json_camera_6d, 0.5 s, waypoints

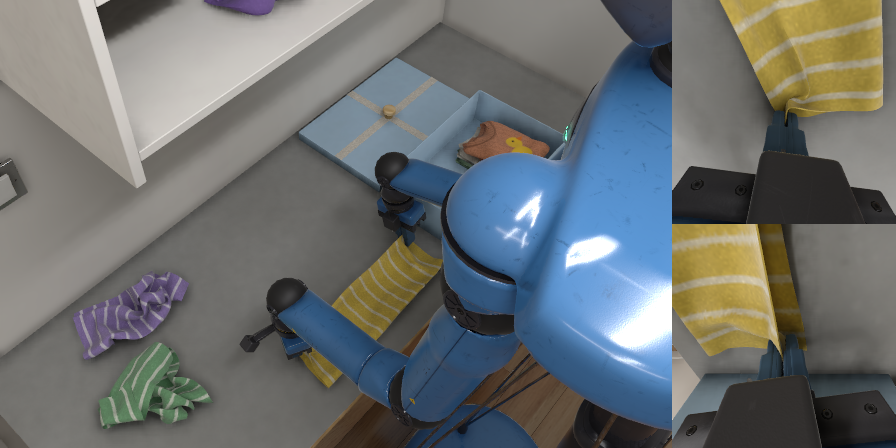R 160 30 1637, 20 62 76, -75 -40 52, 6. L -84 253 1460, 0 54 84, 34 79 -51, 2. Base. Camera 1333, 1 -61 -79
{"right": {"position": [0.160, 0.030, 1.637], "rotation": [-0.627, 0.673, -0.392, -0.754, -0.398, 0.522], "gripper": 0.006}, "left": {"position": [-0.084, 0.253, 1.460], "rotation": [0.939, -0.291, 0.185, 0.345, 0.786, -0.513], "gripper": 0.002}, "base": [0.000, 0.000, 0.000]}

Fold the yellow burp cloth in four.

{"right": {"position": [0.154, 0.020, 1.641], "rotation": [-0.628, 0.671, -0.395, -0.755, -0.403, 0.516], "gripper": 0.030}, "left": {"position": [-0.091, 0.252, 1.456], "rotation": [0.941, -0.286, 0.183, 0.339, 0.786, -0.517], "gripper": 0.026}, "base": [0.000, 0.000, 0.000]}
